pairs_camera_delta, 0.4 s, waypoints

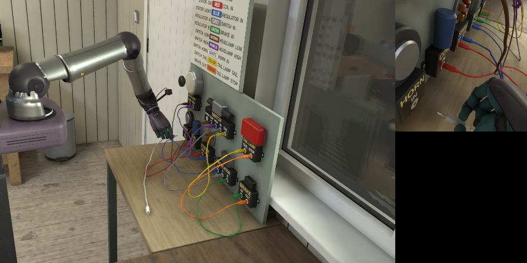R -122 32 1685, 27 81 52, 41 39 -82, 0, tips 18 35 106, 19 56 108, 7 45 63, -10 42 56, -22 42 51. Base. Camera 742, 7 -92 -39

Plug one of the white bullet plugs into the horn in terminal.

position x=+10 y=+1 z=+5 rotation rx=-0.1 ry=+0.8 rz=+0.1 grip=+1 thumb thumb_x=+0 thumb_y=+5 thumb_z=-2 index index_x=+2 index_y=-6 index_z=-3 middle middle_x=+0 middle_y=-1 middle_z=+1 ring ring_x=+1 ring_y=+0 ring_z=+0 little little_x=+0 little_y=+0 little_z=+0 | base forward=+0 left=+0 turn_left=+0.0
